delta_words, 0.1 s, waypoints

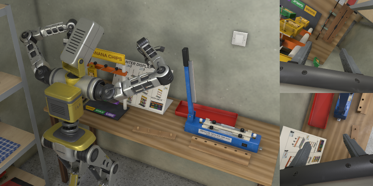R 123 943 1699, 50 87 2, 3 0 -100, 79. L -426 929 1882, -6 100 0, -98 -6 18, 69. Base. Camera 1294, 0 54 84, 100 0 0

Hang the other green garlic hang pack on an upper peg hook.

R down 1 near 1 tipaway 0 L left 6 down 4 away 19 tipnear 4 ccw 20 tipright 3 B500500500
